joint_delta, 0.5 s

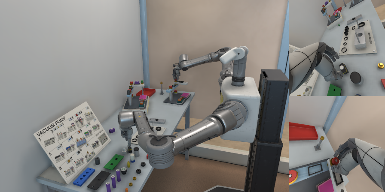R joints 75 109 -92 98 68 -55 76, 526 -756 947, 3 1 -100, 56 -83 1, 29, tips 15 28 134, 25 73 135, 6 72 135, -11 43 71. L joints 62 65 -60 114 84 -53 1, 628 180 851, 0 0 -100, -50 87 0, 48, tips 13 -19 134, 26 -84 135, 6 -83 135, -11 -43 72. Torso joints 597. Base. Camera 145 1240 1583, 31 -88 -36, -95 -31 -5

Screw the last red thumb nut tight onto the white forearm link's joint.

R500500500500500500500475t504529491i499482496m500483495r500500497 Lt500500500m500500500r500501499 B500500500
